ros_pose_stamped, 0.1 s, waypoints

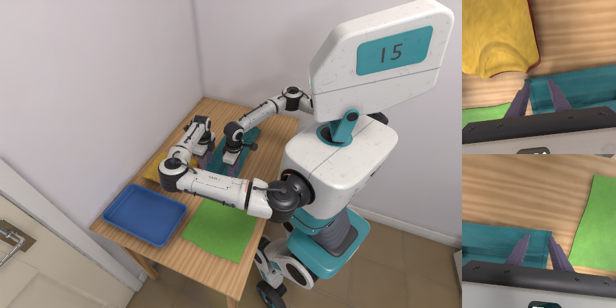R 381 122 820, 0 0 -100, -47 88 0, 46. L 502 188 819, 0 0 -100, 46 -89 0, 45. Base. Camera -118 544 1662, 52 -43 -74, -64 -77 -1
right_pose: {position: {x: 0.3809, y: 0.1217, z: 0.8196}, orientation: {x: 0.240, y: -0.971, z: -0.001, w: 0.001}}
right_gripper: {position: 0.0462}
left_pose: {position: {x: 0.5024, y: 0.1879, z: 0.8187}, orientation: {x: -0.971, y: -0.238, z: -0.002, w: 0.001}}
left_gripper: {position: 0.0453}
base: {forward: 0.0000, left: 0.0000, turn_left: 0.000}

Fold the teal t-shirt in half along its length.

right_pose: {position: {x: 0.3809, y: 0.1218, z: 0.8067}, orientation: {x: 0.242, y: -0.970, z: 0.001, w: -0.002}}
left_pose: {position: {x: 0.5025, y: 0.1880, z: 0.8054}, orientation: {x: -0.970, y: -0.243, z: -0.001, w: 0.000}}
base: {forward: 0.0001, left: 0.0000, turn_left: 0.000}
